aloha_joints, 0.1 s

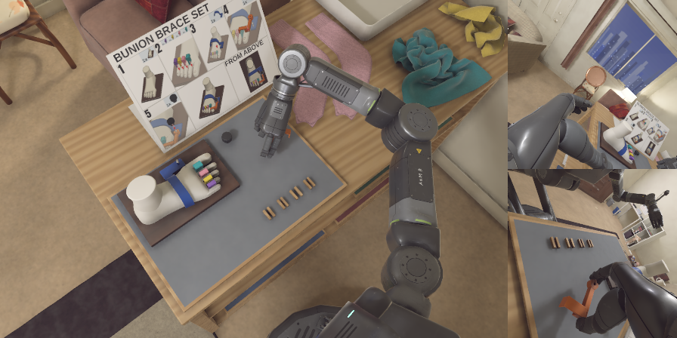R joints 96 73 -71 76 123 -97 -98, 489 -433 61, 17 4 -99, -23 97 0, 73, tips 16 5 125, 24 94 128, 6 92 125, -10 41 57, -22 41 51. L joints 46 63 -4 115 -81 49 -113, 526 225 238, 11 -97 -21, -99 -12 2, 96, tips 15 12 123, 21 -106 124, 4 -106 125, -13 -107 122, -28 -104 102. Torso joints 130. Base. Camera 277 48 1019, 20 -36 -91, -87 -49 0
[0.794, 1.098, -0.065, 2.016, -1.405, 0.848, -1.976, 1.00, 0.015, 0.012, 0.123, 0.021, -0.106, 0.124, 0.004, -0.106, 0.125, -0.013, -0.107, 0.122, -0.028, -0.104, 0.102, 1.684, 1.273, -1.236, 1.331, 2.152, -1.694, -1.712, 0.76, 0.016, 0.005, 0.125, 0.024, 0.094, 0.128, 0.006, 0.092, 0.125, -0.010, 0.041, 0.057, -0.022, 0.041, 0.051, 0.130, 0.000, 0.000, 0.000]

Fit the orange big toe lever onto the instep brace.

[0.797, 1.098, -0.065, 2.015, -1.405, 0.849, -1.975, 1.00, 0.015, 0.012, 0.123, 0.021, -0.106, 0.124, 0.004, -0.106, 0.125, -0.013, -0.107, 0.122, -0.028, -0.104, 0.102, 1.759, 1.185, -1.269, 1.312, 2.122, -1.592, -1.510, 0.61, 0.016, 0.024, 0.124, 0.024, 0.091, 0.128, 0.006, 0.076, 0.123, -0.010, 0.043, 0.056, -0.021, 0.041, 0.051, 0.129, 0.000, 0.000, 0.000]
